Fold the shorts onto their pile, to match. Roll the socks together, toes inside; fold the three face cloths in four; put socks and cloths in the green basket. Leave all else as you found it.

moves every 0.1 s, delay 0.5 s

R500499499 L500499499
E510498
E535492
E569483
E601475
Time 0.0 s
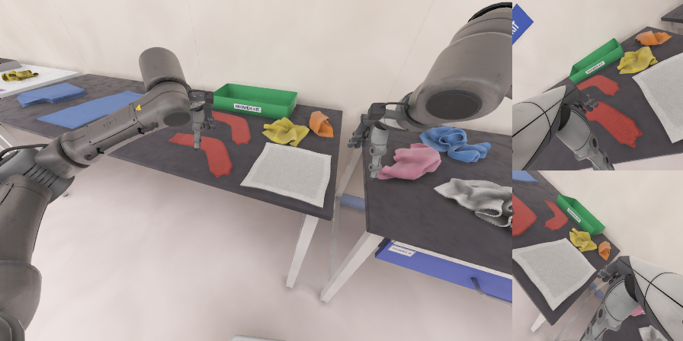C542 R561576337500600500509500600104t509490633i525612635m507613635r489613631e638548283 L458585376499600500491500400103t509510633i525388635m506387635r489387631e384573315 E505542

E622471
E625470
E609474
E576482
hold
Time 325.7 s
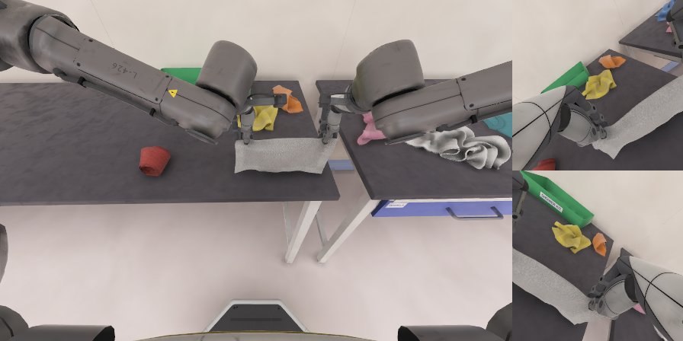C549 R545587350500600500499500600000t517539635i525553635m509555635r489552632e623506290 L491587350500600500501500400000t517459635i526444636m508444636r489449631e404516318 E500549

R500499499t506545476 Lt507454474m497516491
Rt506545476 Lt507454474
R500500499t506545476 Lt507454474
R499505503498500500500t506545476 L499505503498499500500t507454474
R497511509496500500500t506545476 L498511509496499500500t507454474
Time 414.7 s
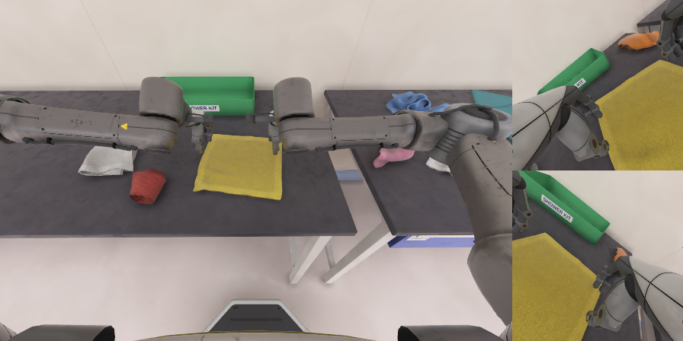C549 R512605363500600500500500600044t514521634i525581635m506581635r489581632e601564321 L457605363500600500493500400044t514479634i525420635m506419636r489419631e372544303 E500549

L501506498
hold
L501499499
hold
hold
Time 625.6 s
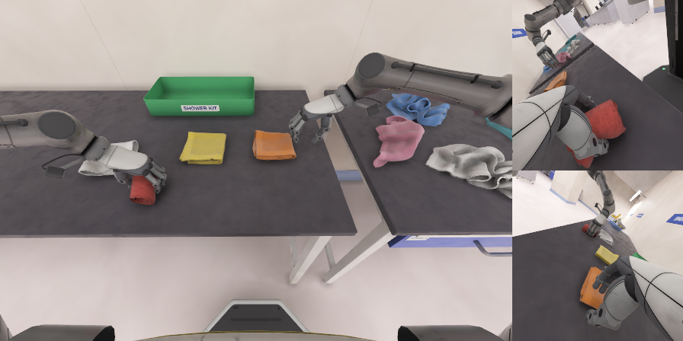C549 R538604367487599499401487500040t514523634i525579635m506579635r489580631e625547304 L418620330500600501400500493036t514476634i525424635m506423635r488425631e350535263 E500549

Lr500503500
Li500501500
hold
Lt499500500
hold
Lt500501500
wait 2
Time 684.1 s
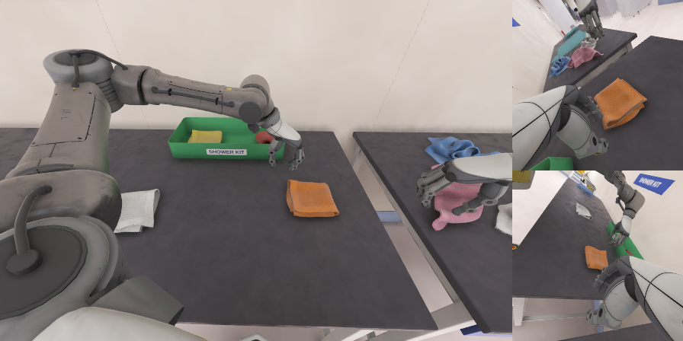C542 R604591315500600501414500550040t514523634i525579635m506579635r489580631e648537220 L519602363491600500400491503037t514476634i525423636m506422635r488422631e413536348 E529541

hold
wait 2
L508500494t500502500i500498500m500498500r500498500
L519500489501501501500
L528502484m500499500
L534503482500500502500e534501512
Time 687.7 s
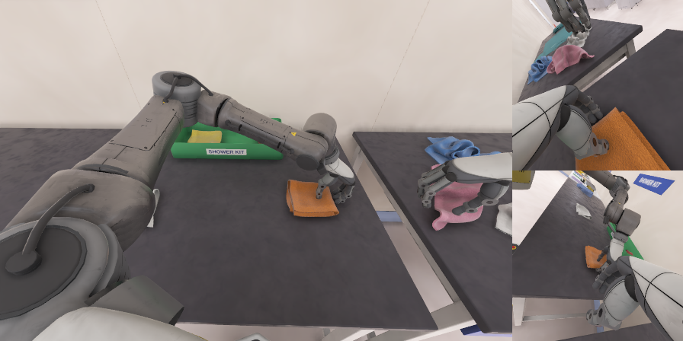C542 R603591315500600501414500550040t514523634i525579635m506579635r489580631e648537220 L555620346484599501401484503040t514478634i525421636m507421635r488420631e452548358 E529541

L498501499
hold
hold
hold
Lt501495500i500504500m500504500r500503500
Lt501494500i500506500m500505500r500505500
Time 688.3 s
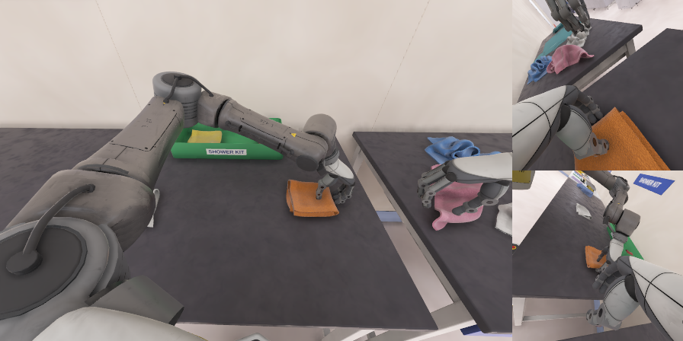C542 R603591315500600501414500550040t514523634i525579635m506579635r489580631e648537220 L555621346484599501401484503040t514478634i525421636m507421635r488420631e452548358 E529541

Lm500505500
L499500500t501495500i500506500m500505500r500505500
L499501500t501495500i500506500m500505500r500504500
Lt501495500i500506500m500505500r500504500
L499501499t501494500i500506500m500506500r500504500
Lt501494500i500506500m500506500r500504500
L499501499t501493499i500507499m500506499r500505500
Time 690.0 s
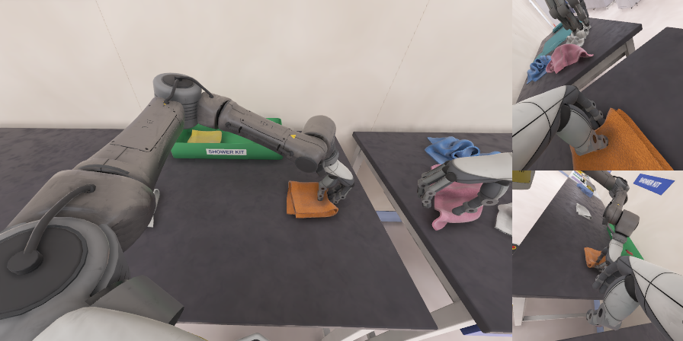C542 R603591315500600501414500550040t514523634i525579635m506579635r489580631e648537221 L555622346484599501401484503016t515472635i525440636m507438636r488437631e452549358 E529541

Lt507451478i494522488m499515493
Lt506453478i495522488
Lt506455478i495524487m497515492
Lt506455478i494525487
Lt506455478m496516493
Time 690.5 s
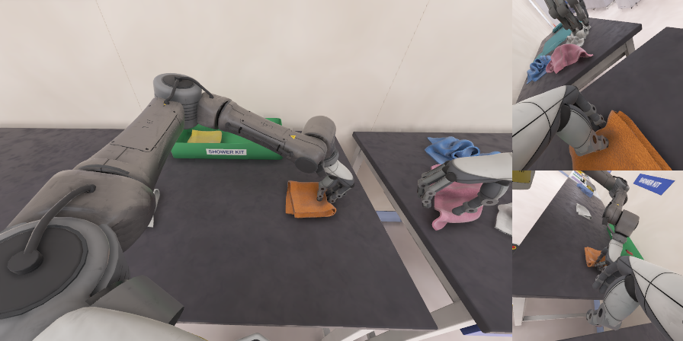C542 R603591315500600501414500550040t514523634i525579635m506579635r489580631e648537221 L555622346484599501401484503011t515472635i525447635m507442636r488445632e452549358 E529541

L499501500t506455478m498517492
Lt506454478
Lt506454477i493525486
L498502499t506453477m497517491
Lt507453477
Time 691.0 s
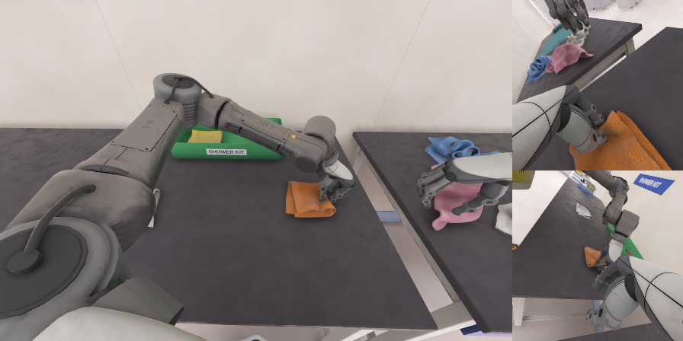C542 R603591315500600501414500550040t514523634i525579635m506579635r489580631e648537221 L555622346484599501401484503005t516466634i525447635m507443636r488447632e452549358 E529541

Lt507453477
Lt506454477
Lt506454477
Lt506454477
Lt506453477
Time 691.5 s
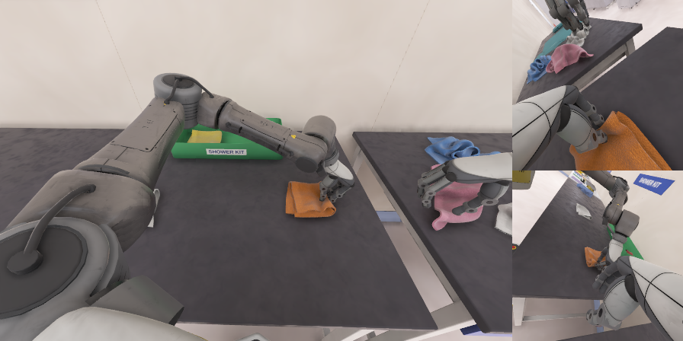C542 R603591315500600501414500550040t514523634i525579635m506579635r489580631e648537221 L555622346484599501401484503004t516466634i525447635m509444637r488447632e452549358 E529541

Lt506453477
Lt506454477
Lt506454477
Lt507453477
Lt507453477
Lt507453477
Lt507453477
Lt507453476
Lt507453476
L499497500t507453476
L498492500500500501500t507453476
L496486501500500502500t507454476
L495479501499501503500t506454476
L493475501499501503500t507454476
L490475501500500503500t507454477
L487476503500500503500t507453477
L486477504500500503500t507453477
L485477504500500504500t507453476
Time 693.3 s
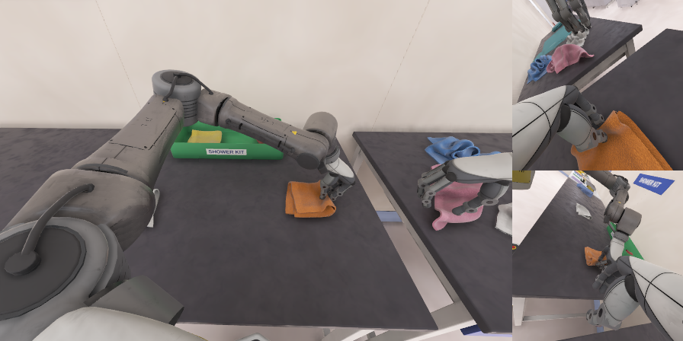C542 R603591315500600501414500550040t514523634i525579635m506579635r489580631e648537220 L554619346483598501402483503004t516465635i525446636m508444637r488447632e452546357 E529541

L485478504t507453476
L485479504500500503500t507453476
L484479505500500503500t507453476e492484496
L484479506500501503500t507453476
L484479507500501503500t507453476
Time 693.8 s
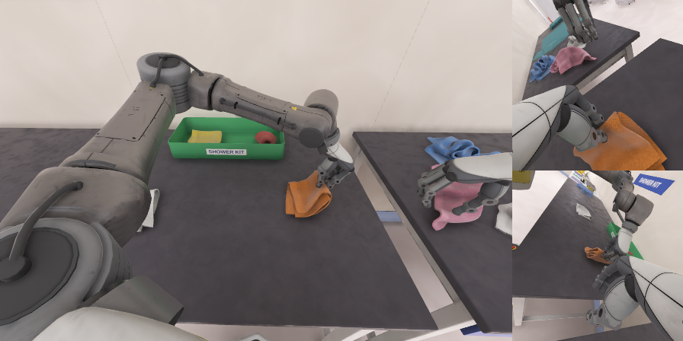C542 R603591315500600501414500550040t514523634i525579635m506579635r489580631e648537220 L550608348478598500402478504004t516466635i525447635m508444637r488448632e448538356 E529541

L484481508500500503500t507453476
L484481508500500503500t507453476
L483481508t507453476
L483481509500500502500t507453476
L484482510500500502500t507453476
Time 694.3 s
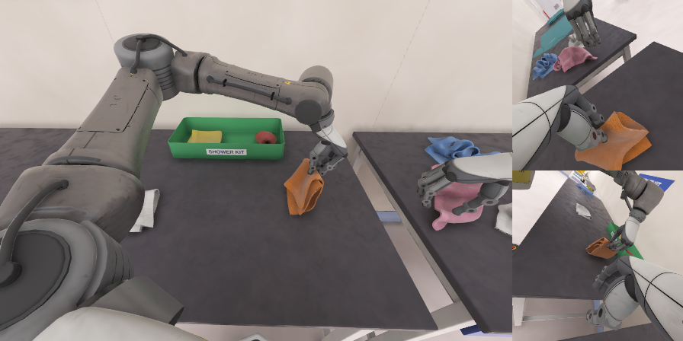C542 R603591315500600501414500550040t514523634i525579635m506579635r489580631e648537220 L541596351473596501404473504004t516466635i525447635m508444637r488448632e443530354 E529541

L485485510500500503500t507453476
L487488508t507453476
L490490506t507453476
L494493504500500501500t507453476
Lt507453476
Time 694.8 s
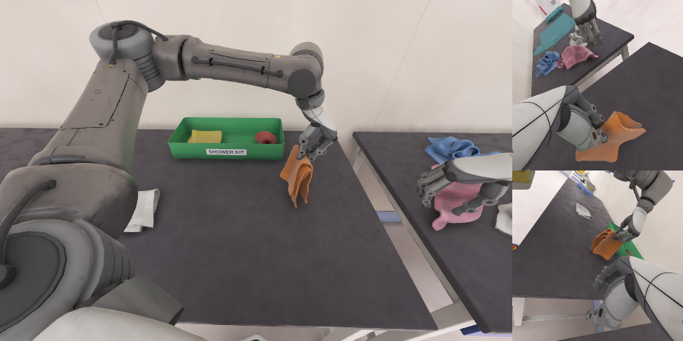C542 R603591315500600501414500550040t514523634i525579635m506579635r489580631e648537220 L533586355469595501405469504003t516466635i525447635m508445637r488448632e437525352 E529541

L499499499t507453476
Lt507453476
Lt507453476
Lt507453476
Lt507453476
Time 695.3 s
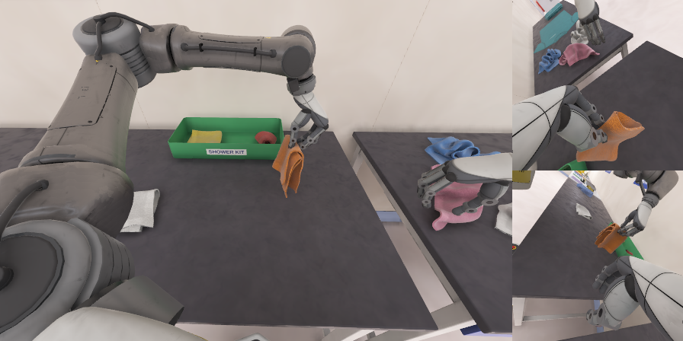C542 R604591315500600501414500550040t514523634i525579635m506579635r489580631e648537220 L527581359467594501406467504003t516466635i525447635m508445637r488448632e433523351 E529541

Lt507453476
Lt507453476
Lt507453476
Lt507453476
Lt507453476
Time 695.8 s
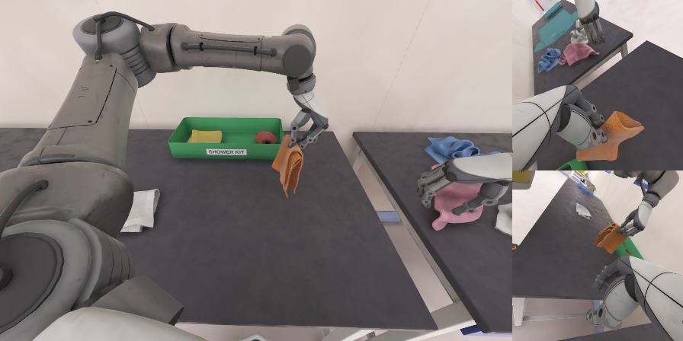C542 R603591315500600501414500550040t514523634i525579635m506579635r489580631e648537220 L527581359466594501406466504003t516466635i525447635m508445637r488448632e433523351 E529541

Lt507453476
Lt507453476
Lt507453476
Lt507453476
Lt507453476
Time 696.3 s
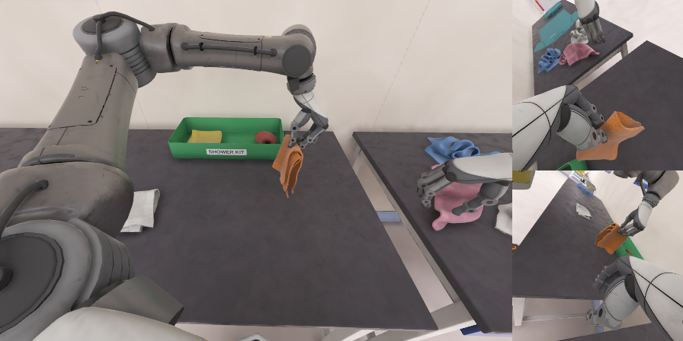C542 R603591315500600501414500550040t514523634i525579635m506579635r489580631e648537220 L527581359466594501406466504003t516466635i525447635m508445637r488448632e433523351 E529541

Lt507453476
Lt507453476
Lt507453476
Lt507453476
Lt507453476
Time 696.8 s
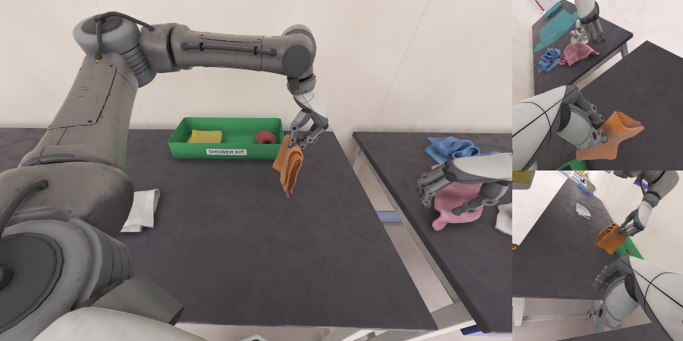C542 R603591315500600501414500550040t514523634i525579635m506579635r489580631e648537220 L527581359466594501406466504003t516466635i525447635m508445637r488448632e433523351 E529541

Lt507453476
Lt507453476
Lt507453476
Lt507453476
Lt507453476
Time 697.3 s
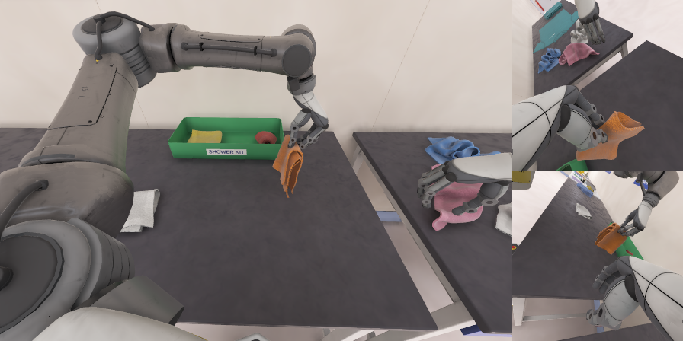C542 R603591315500600501414500550040t514523634i525579635m506579635r489580631e648537220 L527581359466594501406466504003t516466635i525447635m508445637r488448632e433523351 E529541

Lt507453476
Lt507453476
L496497501t507453476
L491491504501501501500t507453476
L484485508t507453476
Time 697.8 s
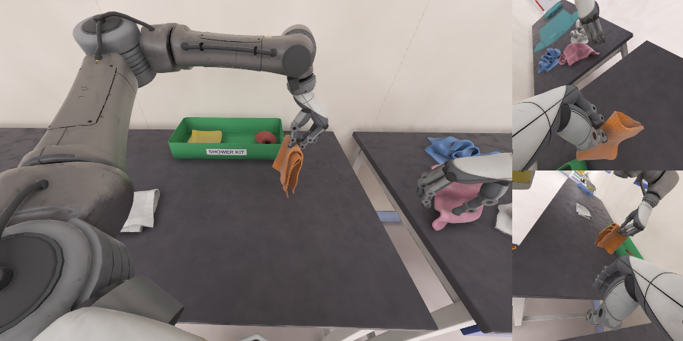C542 R603591315500600501414500550040t514523634i525579635m506579635r489580631e648537220 L527581359466594501406466504003t516466635i525447635m508445637r488448632e433523351 E529541

L478480511502500501500t507453476e487490493
L474478513502500501500t507453476
L473478514502501502500t507453476
L474480515501501502500t507453476
L474484517501500502500t507453476
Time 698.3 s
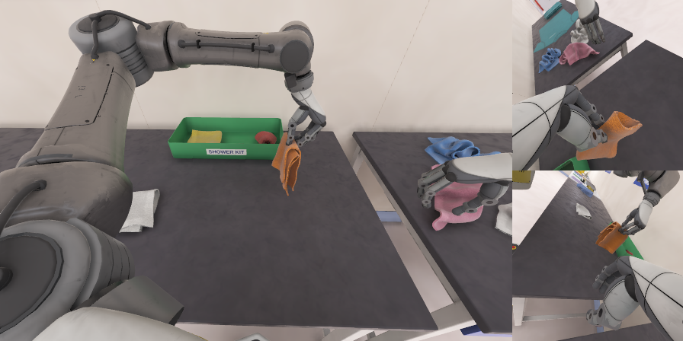C542 R603591315500600501414500550040t514523634i525579635m506579635r489580631e648537220 L525578361466594502406466504003t516466635i525447635m508445637r488448632e432522350 E529541

L474487517501500502500t507453476
L474491517502501502500t507453476
L473494518t507453476
L473496519t507453476
L473496520501500502500t507453476e491500496
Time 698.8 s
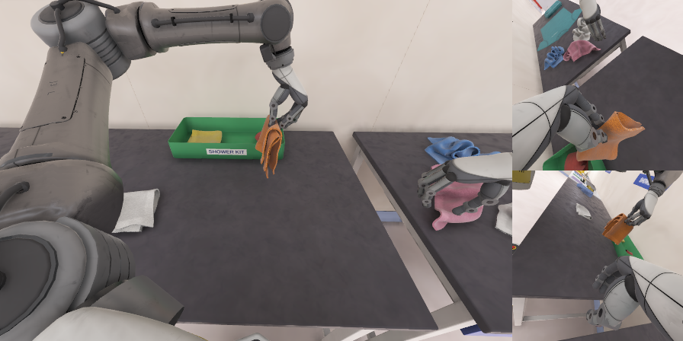C542 R604591315500600501414500550040t514523634i525579635m506579635r489580631e648537220 L512568368464593504407464504003t516466635i525447635m508445637r488448632e423518346 E529541

L474496521502501502500t507453476e493500497
L474496522502501502500t507453476e493501497
L474497523t507453476
L474498523502500502500t507453476
L474498524t507453476
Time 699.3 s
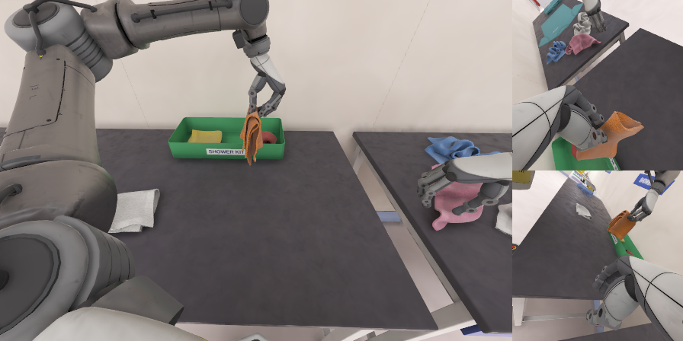C542 R604591315500600501414500550040t514523634i525579635m506579635r489580631e648537220 L498565378463593506407462503003t516466635i525447635m508445637r488448632e415519343 E529541

L474498524502501502500t507453476
L475498524t507453476
L475498524502501502500t507453476
L475498524t507453476
L476499524502501502500t507453476e504501502
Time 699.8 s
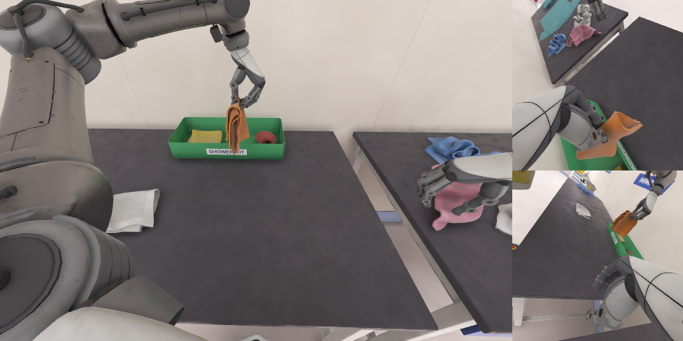C542 R604591315500600501414500550040t514523634i525579635m506579635r489580631e648537220 L485564391460591509409460503003t516466635i525447635m508445637r488448632e411520341 E529541

L475500525t507453476e506501504
L475502527502501502500t507453476e507503505
L474505528502501503500t507453476
L475507528502501503500t507453476
L477509526502501503500t507453476
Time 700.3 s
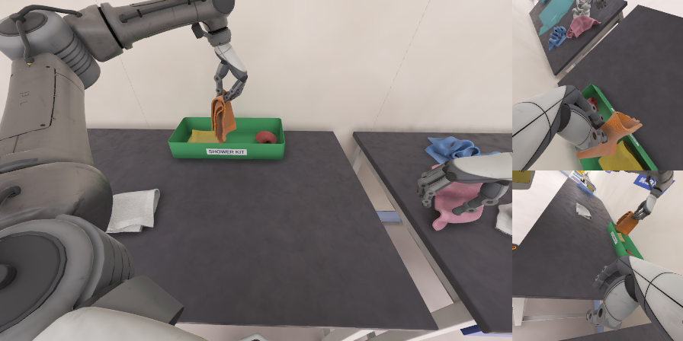C542 R604591315500600501414500550040t514523634i525579635m506579635r489580631e648537220 L471563404459590511409458503003t516466635i525447635m508445637r488448632e409522341 E529541

L481511522t507452476
L486513515502501503500t507452476
L489517510502500503500t507452476
L493522506502500503500t507452476
L496525503t507452476
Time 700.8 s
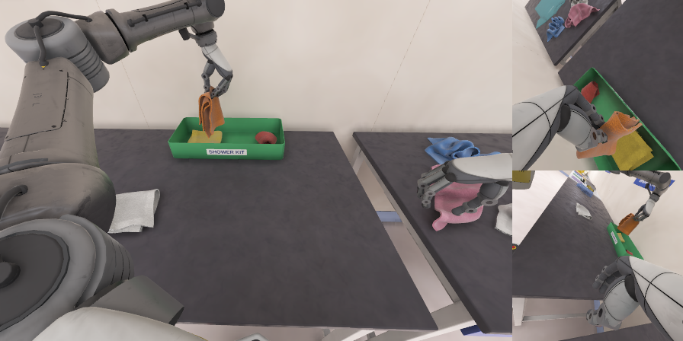C542 R604591315500600501414500550040t514523634i525579635m506579635r489580631e648537220 L458566419456589514411455504003t516466635i525447635m508445637r488448632e412524343 E529541

L498521501501501502500t507452476
L499514500t507452476e503503502
L500505498500500501500t507452476
L500500498t507452476
Lt507452476
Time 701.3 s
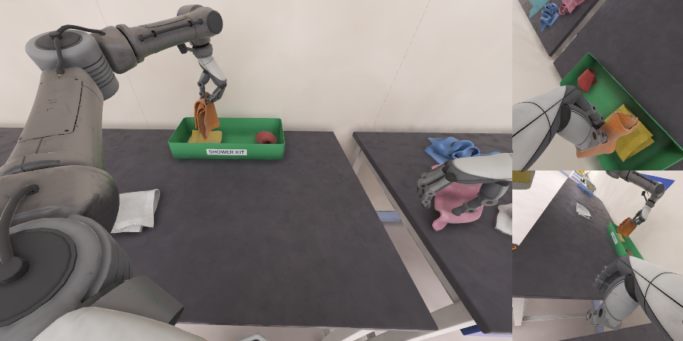C542 R604591315500600501414500550040t514523634i525579635m506579635r489580631e648537220 L452576426452586516413451503003t516466635i525448635m508445637r488448632e414528346 E529541

Lt507452476
Lt507452476
Lt507452476
L501498497t507452476
Lt507452476
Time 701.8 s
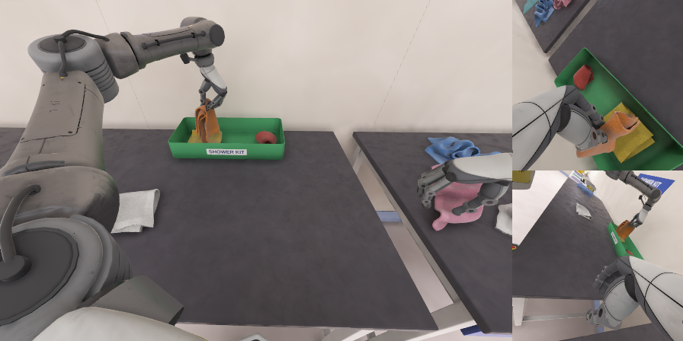C542 R604591315500600501414500550040t514523634i525579635m506579635r489580631e648537220 L451581427451586516414450503003t516466635i525448635m508445637r488448632e413530346 E529541

Lt507452476
Lt507452476
Lt507452476
Lt507452476
Lt507452476
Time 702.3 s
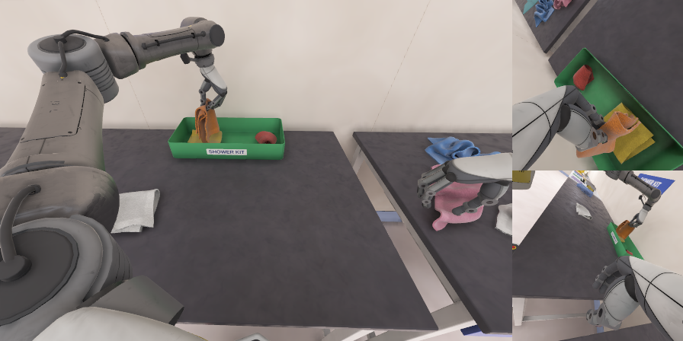C542 R604591315500600501414500550040t514523634i525579635m506579635r489580631e648537220 L451581426451586516414450503003t516466635i525448635m508445637r488448632e413530346 E529541

Lt507452476
Lt507452476
Lt507452476
Lt507452476
Lt507452476
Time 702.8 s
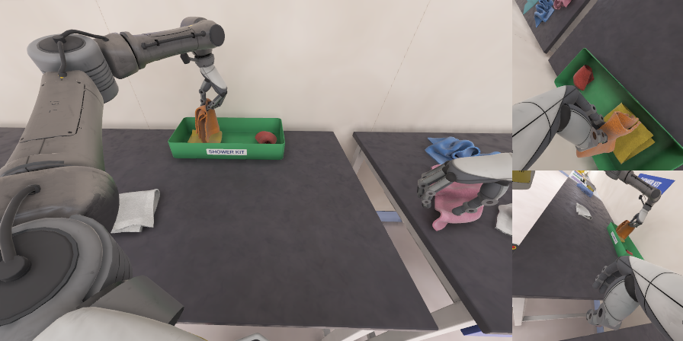C542 R604591315500600501414500550040t514523634i525579635m506579635r489580631e648537220 L451581426451586516414450503003t516466635i525448635m508445637r488448632e413530346 E529541

Lt507452476
Lt507452476
Lt507452476
Lt507452476
Lt507452476
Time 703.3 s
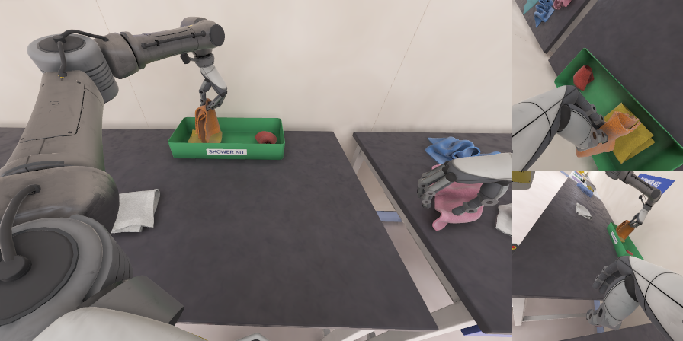C542 R604591315500600501414500550040t514523634i525579635m506579635r489580631e648537220 L451581426451586516414450503003t516466635i525448635m508445637r488448632e413530346 E529541

Lt507452476
Lt507452476
Lt507452476
Lt507452476
Lt507452476
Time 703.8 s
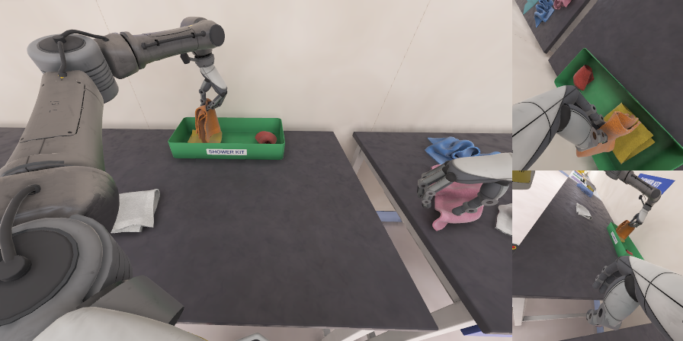C542 R604591315500600501414500550040t514523634i525579635m506579635r489580631e648537220 L451581426451586516414450503003t516466635i525448635m508445637r488448632e413530346 E529541

Lt507452476
Lt507452476
Lt507452476
Lt507452476
Lt507452476
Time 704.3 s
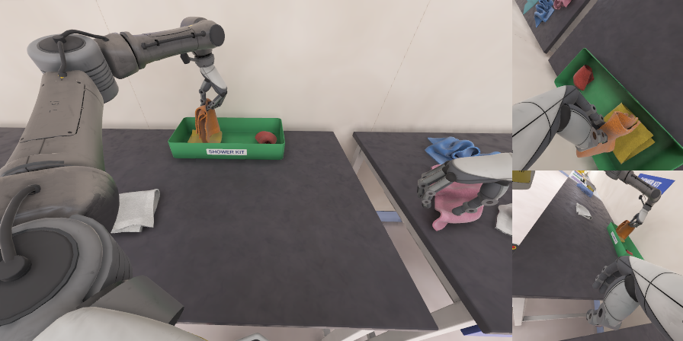C542 R604591315500600501414500550040t514523634i525579635m506579635r489580631e648537220 L451581426451586516414450503003t516466635i525448635m508445637r488448632e413530346 E529541

Lt507452476
Lt507452476
Lt507452476
L497499499t507452476
L490499499500499500500t507452476
L484501499t507452476
L483503499500498500500t507452476
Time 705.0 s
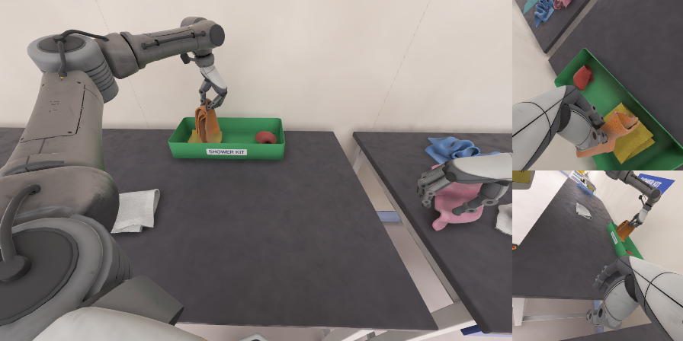C542 R604591315500600501414500550040t514523634i525579635m506579635r489580631e648537220 L451581426451586516414450503003t516466635i525448635m508445637r488448632e413530346 E529541

L488505499500498500500t507452476
L496508499500498500500t507452476
L504510498t507452476
L511509498t507452476
L516506498t507452476
L518504498t507452476
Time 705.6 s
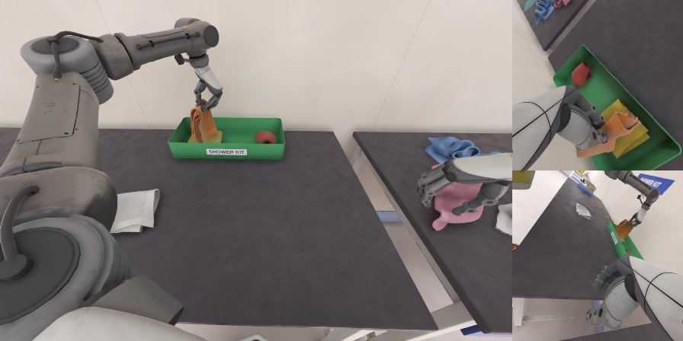C542 R604591315500600501414500550040t514523634i525579635m506579635r489580631e648537220 L446582426451586515413450502003t516466635i525448635m508445637r488448632e410530345 E529541

L519502498t507452476
L518502498t507452476
L518503498t507452476
L517505498t507452476
L516506498t507452476
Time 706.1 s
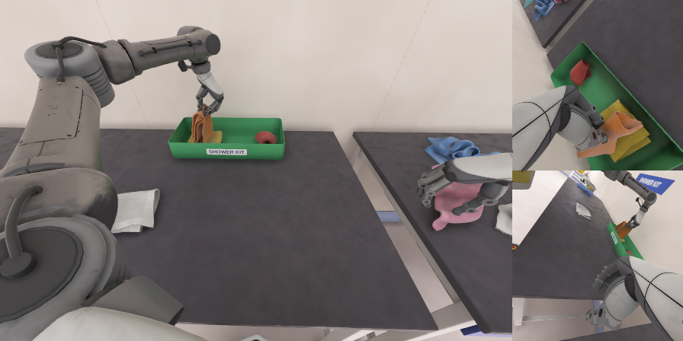C542 R604591315500600501414500550040t514523634i525579635m506579635r489580631e648537220 L449586426451586514413450500003t516466635i525448635m508445637r488448632e411532345 E529541

L516507498t507452476
L515508498t507452476e512502505
L514509498t507452476
L513510497t507452476
L512510498t507452476
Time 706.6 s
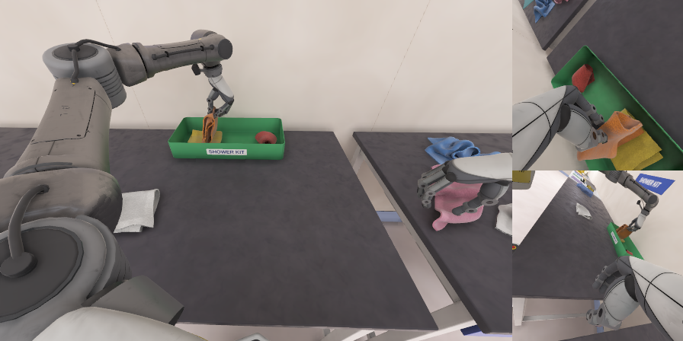C542 R604591315500600501414500550040t514523634i525579635m506579635r489580631e648537220 L458589426451586514413450500003t516466635i525448635m508445637r488448632e415533348 E529541

L509509498t507452476
L506507498t507452476
L504504498t507452476
L502501499t507452476
Lt507452476
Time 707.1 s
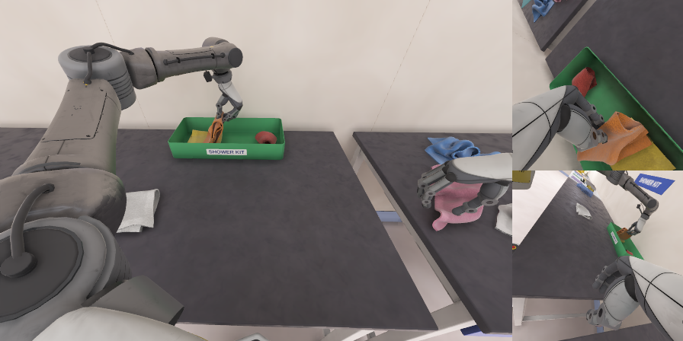C542 R604591315500600501414500550040t514523634i525579635m506579635r489580631e648537220 L466594426451586514413450500003t516466635i525448635m508445637r488448632e419535350 E529541

Lt507452476
Lt507452476
L502498499t507452476
L505497499t507452476
L510497499t507452476
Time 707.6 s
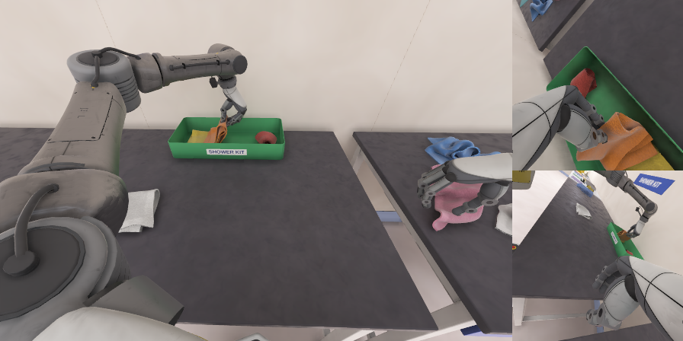C542 R604591315500600501414500550040t514523634i525579635m506579635r489580631e648537220 L469598425451586514413450500003t516466635i525448635m508445637r488448632e421536351 E529541

L513496499t507452476
L515496499t507452476
L516496498t507452476
L516497498t507452476
L515498499t507452476
L512499499t507452476
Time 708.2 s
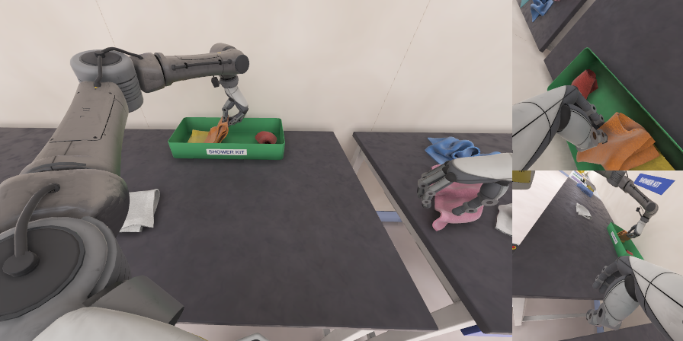C542 R604591315500600501414500550040t514523634i525579635m506579635r489580631e648537220 L471597426451586514413450500003t516466635i525448635m508445637r488448632e422536351 E529541

L508498499t507452476
L506498498t507452476
Lt507452476
Lt507452476
Lt507452476
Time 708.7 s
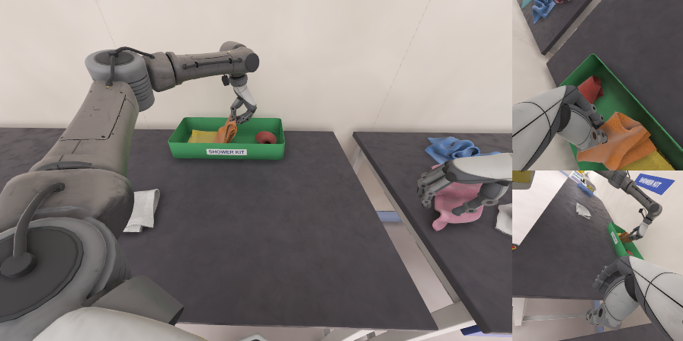C542 R603591315500600501414500550040t514523634i525579635m506579635r489580631e648537220 L479596426451586514413450500003t516466635i525448635m508445637r488448632e428537353 E529541

Lt507452476
Lt507452476
Lt507452476
Lt507452476
Lt507452476
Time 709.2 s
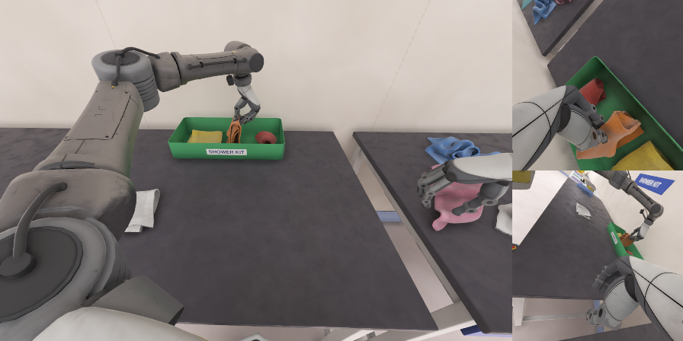C542 R603591315500600501414500550040t514523634i525579635m506579635r489580631e648537220 L482596426451586514413450500003t516466635i525448635m508445637r488448632e430537353 E529541

Lt507452476
Lt507452476
Lt507452476
Lt507452476
L497500499t507452476
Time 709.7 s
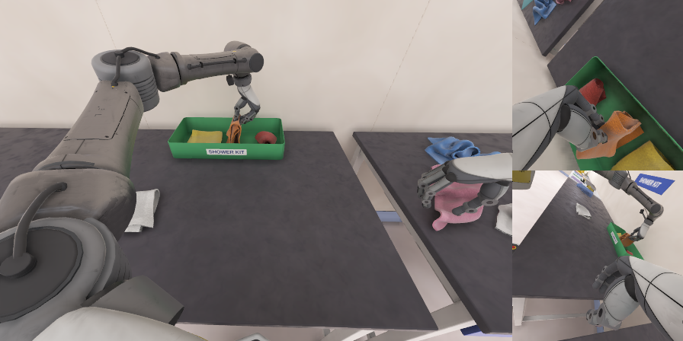C542 R603591315500600501414500550040t514523634i525579635m506579635r489580631e648537220 L482596426451586514413450500003t516466635i525448635m508445637r488448632e430537353 E529541

L493501499t507452476
L489502499t507452476
L486502499t507452476
L484501500500499501500t507452476e495498497
L483500500t507452476
L485499499t507452476
L486499499t507452476
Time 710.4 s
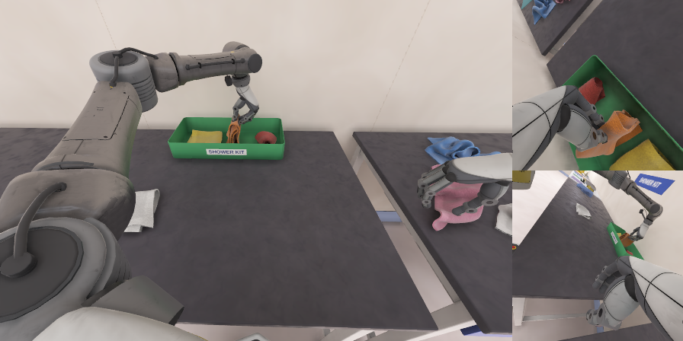C542 R603591315500600501414500550040t514523634i525579635m506579635r489580631e648537220 L480596426451586514413450500003t516466635i525448635m508445637r488448632e429537353 E529541

L488499499t507452476
L491499499t507452476
L495499499t507452476
Lt507452476
Lt507452476
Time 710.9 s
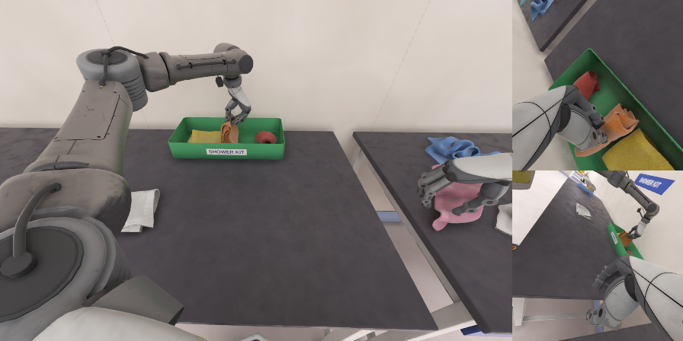C542 R603591315500600501414500550040t514523634i525579635m506579635r489580631e648537220 L472597426450586514414450499003t516466635i525448635m508445637r488448632e424536352 E529541

Lt507452476
Lt507452476
L500496499t507452476
L501492499t507452476
L502486499t507452476
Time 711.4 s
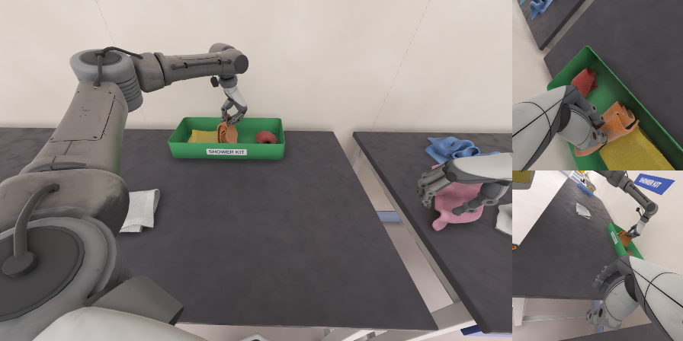C542 R604591315500600501414500550040t514523634i525579635m506579635r489580631e648537220 L469597426450586513414450499003t516466635i525448635m508445637r488448632e422536351 E529541

L502482498500501500500t507452476
L501481498t507452476
L501481499t507452476
L499481499t507452476
L496480499t507452476
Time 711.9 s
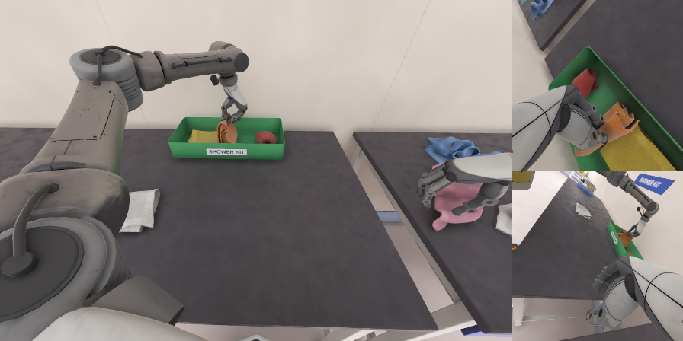C542 R604591315500600501414500550040t514523634i525579635m506579635r489580631e648537220 L469596426450586513414450499003t516466635i525448635m508445637r488448632e422536351 E529541

L491481499t507452476
L488483499501500500500t507452476
L485488499t507452476
L485494499500500500500t507452476
L485499499t507452476
